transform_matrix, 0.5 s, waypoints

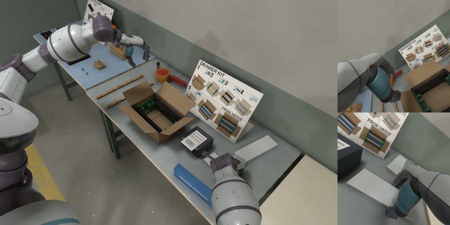R 793 -240 20, 1 1 -100, 100 -7 1, 71, tips 21 9 153, 30 101 155, 6 101 154. L 765 395 351, 14 -3 -99, -99 7 -14, 54, tips 22 -21 153, 30 -95 155, 6 -95 154. Base. Camera 204 -479 1009, 46 53 -71, 75 -66 0
right matrix: 0.070 0.997 0.014 0.793 0.997 -0.070 0.011 -0.240 0.012 0.013 -1.000 0.020; gripper: 0.071; thumb: 0.021 0.009 0.153; index: 0.030 0.101 0.155; middle: 0.006 0.101 0.154
left matrix: -0.072 -0.987 0.141 0.765 -0.997 0.068 -0.034 0.395 0.024 -0.143 -0.989 0.351; gripper: 0.054; thumb: 0.022 -0.021 0.153; index: 0.030 -0.095 0.155; middle: 0.006 -0.095 0.154
base: 0.000 0.000 0.000

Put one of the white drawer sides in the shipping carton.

right matrix: 0.071 0.997 0.021 0.794 0.997 -0.071 0.010 -0.241 0.011 0.021 -1.000 0.024; gripper: 0.053; thumb: 0.024 0.050 0.147; index: 0.030 0.074 0.150; middle: 0.006 0.087 0.152
left matrix: -0.019 -1.000 0.010 0.774 -1.000 0.018 -0.010 0.287 0.010 -0.010 -1.000 0.378; gripper: 0.043; thumb: 0.022 -0.032 0.152; index: 0.030 -0.087 0.154; middle: 0.006 -0.091 0.154
